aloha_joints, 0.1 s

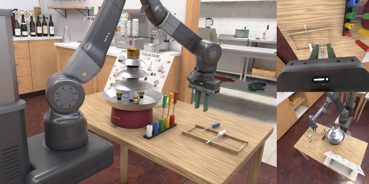R joints 27 38 84 7 55 -28, 500 -274 889, 10 6 -99, 4 100 6, 28. Torso joints 399. Base. Camera -366 -697 1219, 72 63 -29, 67 -75 3
[0.475, 0.662, 1.462, 0.123, 0.954, -0.495, 0.25, 0.399, 0.000, 0.000, 0.000]

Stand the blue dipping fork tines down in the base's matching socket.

[0.422, 0.809, 1.262, 0.028, 1.133, -0.374, 0.25, 0.399, 0.000, 0.000, 0.000]
